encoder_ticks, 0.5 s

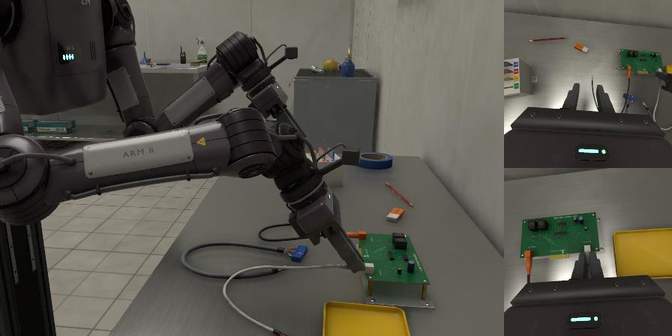R joints 36 26 -35 82 -44 -57 -106, 663 -158 870, 58 4 -81, 6 -100 0, 9. L joints 17 -7 -6 114 -67 -101 -107, 545 111 1000, 61 4 -79, 6 -100 0, 32. Torso joints 744. Camera 640 -813 1201, -20 94 -28, 98 20 0
2456,2339,1653,2976,1548,1401,844,9,2244,1974,1981,3349,1286,895,829,32,744

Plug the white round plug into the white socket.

2457,2338,1653,2975,1548,1402,843,32,2245,1974,1980,3348,1286,896,829,32,744
